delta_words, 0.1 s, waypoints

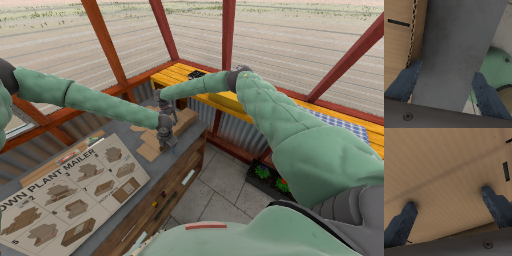R -156 671 660, 24 93 -29, 78 0 63, 90. L -130 635 417, 0 100 0, 81 0 -58, 70. Base. Head -13 47. Camera 1488, 0 74 68, 100 0 0

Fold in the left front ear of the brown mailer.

R right 2 down 12 near 3 tipaway 0 open 1 L left 21 down 2 away 53 tipaway 0 close 25 B500500500 E500499
